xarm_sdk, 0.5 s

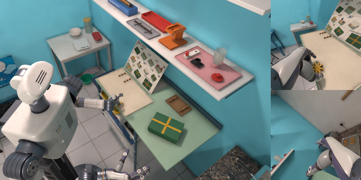R 500 -82 428, 50 86 3, 86 -50 8, 96, tips 15 -12 123, 21 106 124, 4 106 125, -13 107 122, -28 104 102. L 243 497 56, 41 37 -84, 65 -76 -2, 41, tips 16 -8 124, 15 -86 126, 6 -44 74, -10 -40 66, -21 -39 60. Camera 562 -422 1248, -14 66 -74, 98 22 1
right.set_servo_cartesian([499.9, -82.4, 428.5, 69.0, -85.0, 170.8])
right.set_gripper_position(850)
right.move_thumb(14.9, -12.0, 123.1)
right.move_index(21.1, 105.6, 124.2)
right.move_middle(3.9, 106.3, 125.3)
right.move_ring(-12.5, 106.7, 121.6)
right.move_little(-28.1, 104.4, 102.2)
left.set_servo_cartesian([242.8, 497.1, 56.4, -178.4, -33.2, 39.3])
left.set_gripper_position(367)
left.move_thumb(15.6, -8.1, 124.4)
left.move_index(15.2, -85.5, 125.8)
left.move_middle(6.3, -43.6, 74.4)
left.move_ring(-10.0, -40.5, 66.5)
left.move_little(-21.3, -38.9, 60.1)

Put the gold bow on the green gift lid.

right.set_servo_cartesian([500.4, -82.2, 428.5, 68.9, -85.0, 170.9])
left.set_servo_cartesian([243.3, 497.1, 39.9, -178.2, -33.1, 39.2])
left.move_thumb(15.6, -7.8, 124.4)
left.move_index(15.3, -85.7, 125.8)
left.move_middle(5.6, -43.6, 74.0)
left.move_ring(-9.3, -40.5, 65.9)
left.move_little(-21.3, -39.0, 59.9)
